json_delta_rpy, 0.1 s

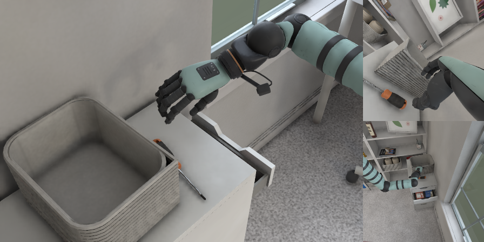R 432 227 342, 35 34 -87, 10 91 39, 62, tips 15 8 124, 24 85 126, 5 85 125, -14 85 122, -36 86 109. Camera -56 662 1011, 51 -46 -73, -68 -73 -2

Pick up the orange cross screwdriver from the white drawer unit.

{"arm": {"position": {"x": 0.0, "y": 0.0, "z": -10.0}}}
